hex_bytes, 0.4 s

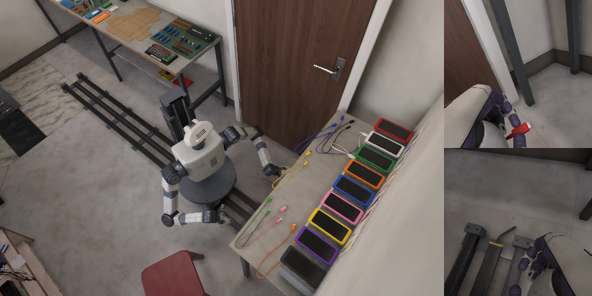R -154 1805 641, 6 74 67, 67 46 -57, 11, tips 17 29 107, 17 66 108, 6 43 74, -10 40 66, -22 39 60. L 313 1873 918, 36 91 -21, -82 20 -54, 2, tips 18 -34 107, 19 -57 109, 6 -44 65, -10 -42 58, -22 -41 53. Base. Camera 2104, -9 84 54, 99 10 0

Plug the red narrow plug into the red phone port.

800800800800800800E22800800800800800800800800800800800800800800800800800800800800800FFF800800800800800800800800800800800800800800800800800800
